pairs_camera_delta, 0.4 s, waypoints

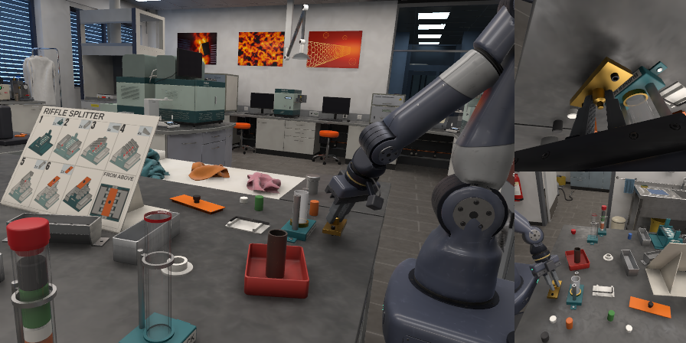R 188 109 860, -27 74 61, -88 6 -47, 17. Base. Camera 341, 5 -97 -22

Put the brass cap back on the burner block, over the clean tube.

position x=+4 y=-68 z=-15 rotation rx=+0.0 ry=+0.4 rz=+0.3 grip=-17 | base forward=+0 left=+0 turn_left=+0.0
